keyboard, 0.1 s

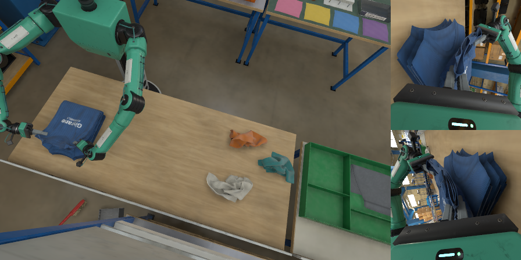R -835 1219 434, 90 42 -7, -43 89 -14, 8. L -638 1214 377, -81 41 41, -27 -89 35, 7. Base. Camera 2123, 7 93 37, 100 -8 0

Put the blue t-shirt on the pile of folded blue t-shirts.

R> f1 x1 L> d1 f1 s1 x1
